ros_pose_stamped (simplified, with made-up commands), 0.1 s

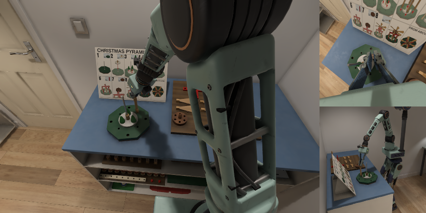R 524 311 171, 37 37 -85, 70 -72 0, 9. Base. Head 5 48. Camera -3 142 680, 67 6 -74, 9 -100 0
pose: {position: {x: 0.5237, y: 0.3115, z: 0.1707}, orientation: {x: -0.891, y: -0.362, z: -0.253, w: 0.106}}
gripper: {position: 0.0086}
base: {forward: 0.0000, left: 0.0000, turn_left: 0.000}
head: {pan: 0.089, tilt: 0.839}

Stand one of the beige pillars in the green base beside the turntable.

pose: {position: {x: 0.5231, y: 0.3113, z: 0.1539}, orientation: {x: -0.891, y: -0.362, z: -0.251, w: 0.105}}
gripper: {position: 0.0000}
base: {forward: -0.0001, left: 0.0001, turn_left: 0.000}
head: {pan: 0.089, tilt: 0.837}
